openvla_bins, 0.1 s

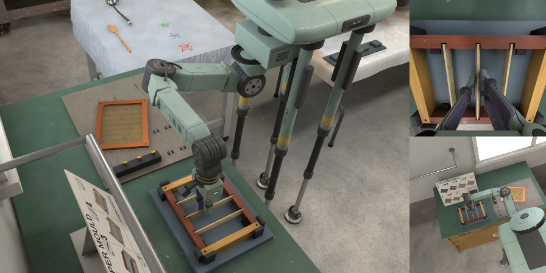R 3 209 1122, -3 71 70, -50 -62 60, 7. Base. Camera 990, 4 -71 -70

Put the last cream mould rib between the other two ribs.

128 128 128 128 129 128 47 128 128 128
